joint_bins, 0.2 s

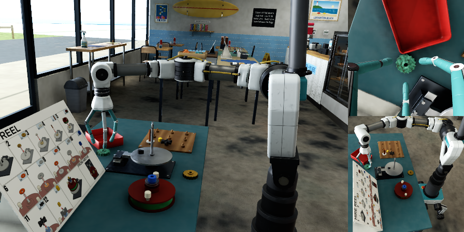R joints 97 8 -93 42 -87 88 26, 718 2 52, 0 0 -100, -99 -14 0, 69, tips 0 -41 199, 35 20 200, -35 20 200. Torso joints 267. Base. Camera 105 1030 540, 28 -92 -29, -95 -30 5

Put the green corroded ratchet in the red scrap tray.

122 127 127 126 126 122 127 100 128 128 128 128 128 128 128 128 128 128 128 128 128
